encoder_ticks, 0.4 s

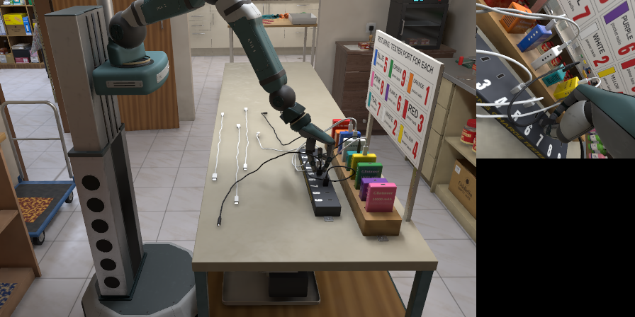R joints 23 61 90 -12 -25, 652 -254 81, 1 -28 -96, 100 -6 2, 5, tips 15 32 125, 16 58 126, 7 45 63. Torso joints 800. Base. Camera 438 -1291 639, -3 89 -45, 100 2 -1
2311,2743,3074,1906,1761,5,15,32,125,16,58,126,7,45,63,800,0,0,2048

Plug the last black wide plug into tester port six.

2303,2763,3034,1921,1763,0,16,41,122,17,49,123,6,45,64,800,0,0,2048
